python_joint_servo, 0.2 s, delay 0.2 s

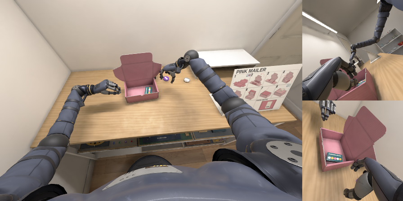R joints 47 36 -35 83 65 -72 -21, 625 -215 923, 0 0 -100, 71 71 0, 63, tips 15 8 124, 23 86 125, 7 86 125, -10 40 66, -22 39 60. L joints 38 24 -22 57 121 -85 -91, 570 122 920, 1 -79 -62, -1 62 -79, 5, tips 15 -36 125, 23 -57 125, 6 -57 126, -10 -40 66, -21 -39 60. Torso joints 711. Base. Head -10 55. Camera 122 -13 1412, 57 -10 -81, -18 -98 0
right.servo_j([0.821, 0.627, -0.614, 1.453, 1.128, -1.265, -0.360])
right.gripper.move(0.063)
right.move_thumb(0.015, 0.008, 0.124)
right.move_index(0.023, 0.086, 0.125)
right.move_middle(0.007, 0.086, 0.125)
right.move_ring(-0.010, 0.040, 0.066)
right.move_little(-0.022, 0.039, 0.060)
left.servo_j([0.659, 0.413, -0.385, 0.993, 2.103, -1.485, -1.588])
left.gripper.move(0.005)
left.move_thumb(0.015, -0.036, 0.125)
left.move_index(0.023, -0.057, 0.125)
left.move_middle(0.006, -0.057, 0.126)
left.move_ring(-0.010, -0.040, 0.066)
left.move_little(-0.021, -0.039, 0.060)
torso.move(0.711)
base.move(0.000, 0.000, 0.000)
head.move(-0.176, 0.951)

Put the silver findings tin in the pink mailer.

right.servo_j([0.785, 0.710, -0.554, 1.437, 1.031, -1.219, -0.176])
right.move_thumb(0.015, 0.007, 0.125)
right.move_ring(-0.010, 0.041, 0.066)
right.move_little(-0.021, 0.039, 0.059)
left.servo_j([0.660, 0.413, -0.385, 0.992, 2.103, -1.485, -1.589])
left.move_thumb(0.015, -0.037, 0.124)
left.move_index(0.024, -0.057, 0.126)
left.move_middle(0.006, -0.057, 0.125)
